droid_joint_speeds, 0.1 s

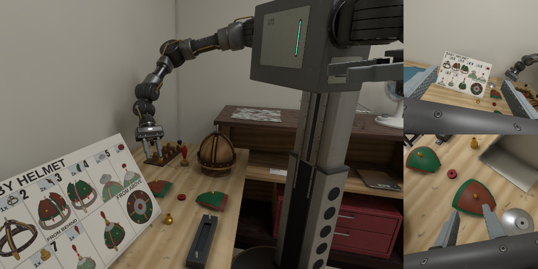R joints 76 39 -122 79 -23 27 -143, 525 -219 120, -5 63 -78, 98 16 7, 40. L joints 86 130 -106 144 0 20 -109, 316 400 495, 81 -58 -14, -58 -81 -1, 110. Torso joints 913. Base. Camera 667 687 524, -34 -88 -33, -94 35 1

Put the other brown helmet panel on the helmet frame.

[-0.13, -0.48, -0.10, -0.66, -0.06, 0.45, -0.12, 0.64, 0.00, -0.01, 0.00, -0.01, 0.00, 0.00, 0.00, 0.00, 0.000, 0.000, 0.000, 0.00]
